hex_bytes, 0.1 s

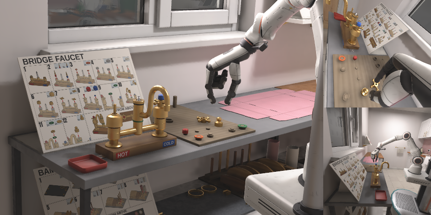R 226 450 1828, -1 100 0, -100 -1 6, 12, tips 21 42 177, 22 91 178, 9 60 103, -14 57 91, -31 56 82. Base. Camera 559, 1 26 97, 100 -4 0

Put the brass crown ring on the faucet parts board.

7F97FD7F6800800800E8B80080080080080080080280980C7FF802811800800800800800800
